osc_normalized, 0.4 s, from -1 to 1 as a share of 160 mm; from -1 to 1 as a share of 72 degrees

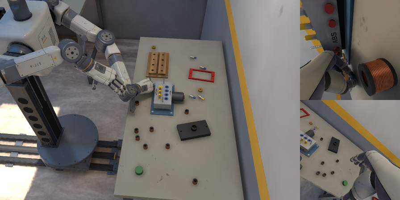R 487 -320 372, 0 0 -100, 100 0 0, 96, tips 15 -12 123, 21 106 124, 4 106 125, -13 107 122, -28 104 102. L 593 38 12, -16 81 -56, -98 -19 -1, 0, tips 15 -37 125, 16 -59 126, 6 -43 73, -10 -41 65, -21 -39 59. Base. Camera 704 -996 1144, -5 63 -77, 100 8 0

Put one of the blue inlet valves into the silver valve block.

[0.000, 0.000, 0.000, 0.000, 0.000, 0.000, -1.00, 0.000, 0.000, 0.000, 0.000, 0.000, 0.000, 0.000, 0.000, 0.000, 0.000, 0.000, 0.000, 0.000, 0.000, 0.000, 0.000, 0.003, 0.205, -0.114, 0.018, -0.033, 1.00, -0.002, 0.029, 0.008, -0.007, -0.026, 0.009, 0.000, -0.001, -0.014, 0.000, 0.000, -0.013, 0.006, -0.007, -0.018, 0.000, 0.000, 0.000]
